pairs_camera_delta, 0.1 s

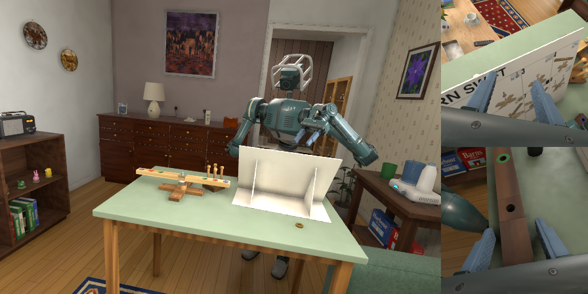R 289 199 1254, 70 71 6, -15 23 -96, 58. L 356 -25 956, -67 68 -29, -59 -25 77, 50. Base. Camera 1264, 9 -97 -24

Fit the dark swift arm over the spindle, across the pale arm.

R: grip=-40 | base forward=+0 left=+0 turn_left=+0.0
